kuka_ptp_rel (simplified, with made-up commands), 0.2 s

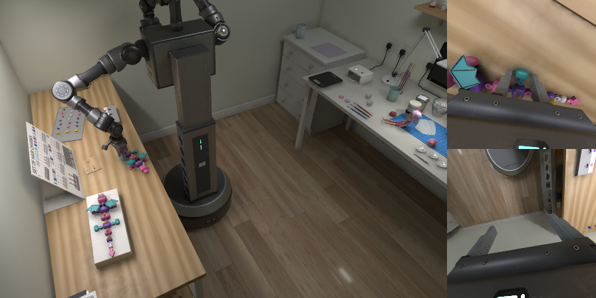R joints 141 -11 -129 98 -33 43 -156, 456 34 417, 0 0 -100, 0 100 0, 110. L joints -15 77 -119 120 55 -32 -13, -101 457 22, 0 0 -100, 96 27 0, 38. Torso joints 827. Base. Camera -1542 542 1299, 65 -33 -68, -46 -89 0

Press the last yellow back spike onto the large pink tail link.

R: PTP_REL {A1 -0.07, A2 -0.06, A3 -0.07, A4 -0.16, A5 0.01, A6 0.08, A7 -0.08}
L: PTP_REL {A1 0.08, A2 4.28, A3 0.17, A4 5.59, A5 0.15, A6 0.27, A7 -2.87}
